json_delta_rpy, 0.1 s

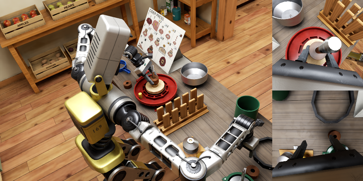R 378 -508 101, 14 1 -99, 7 -100 0, 76. L 398 103 124, 24 -52 -82, -91 -43 0, 50. Base. Camera -253 -817 1139, 36 63 -69, 78 -61 -16

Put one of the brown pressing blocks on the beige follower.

{"left": {"position": {"x": -0.1, "y": -0.1, "z": -1.6}, "grip": 0.37}}
